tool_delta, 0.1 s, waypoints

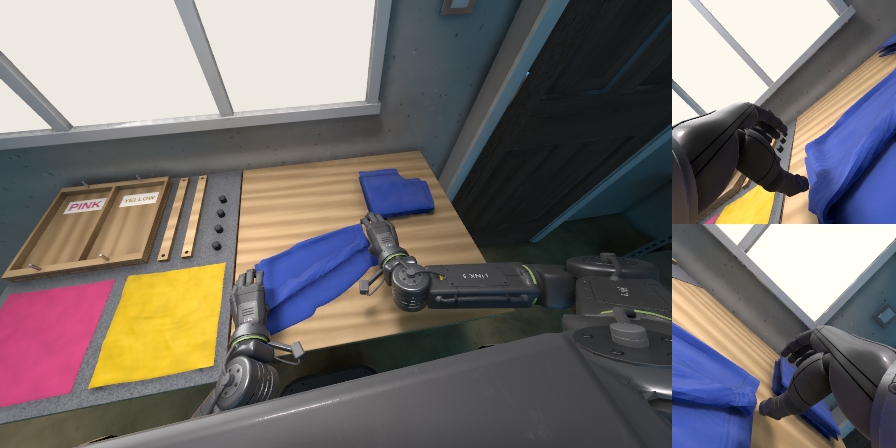R 81 521 341, -14 82 56, -20 -58 79, 60, tips 12 3 104, 18 76 105, 3 76 105, -11 76 102, -22 75 91. L -164 521 195, -14 81 56, 21 58 -79, 60, tips 12 -3 104, 18 -76 105, 3 -76 105, -10 -76 102, -23 -78 91. Base. Head -11 54. Camera 606, 0 81 59, 100 0 0

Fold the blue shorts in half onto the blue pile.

R500512494505500500506t500497500i500503500m500503500r500503500l499504499 L499478497493499500507t500503500i500497500m500498500r500497500l500499500 B500500500 E499500
